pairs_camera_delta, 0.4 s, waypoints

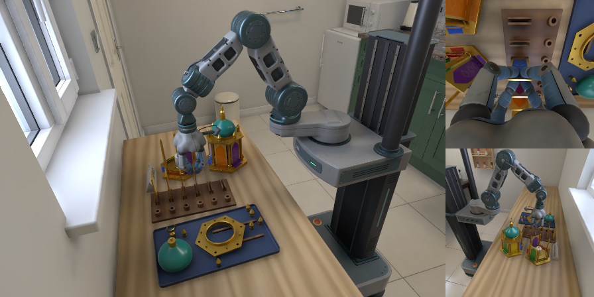R -105 71 1037, 6 84 54, -53 49 -70, 12, tips 0 -16 156, 15 0 156, 0 15 156, -14 0 156. Base. Camera 730, -7 -84 -54

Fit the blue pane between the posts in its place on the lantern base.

position x=+0 y=+0 z=+0 grip=-12 thumb thumb_x=+0 thumb_y=+17 thumb_z=-7 index index_x=-23 index_y=+0 index_z=-13 middle middle_x=+0 middle_y=-23 middle_z=-13 ring ring_x=+23 ring_y=+0 ring_z=-14 | base forward=+0 left=+0 turn_left=+0.0
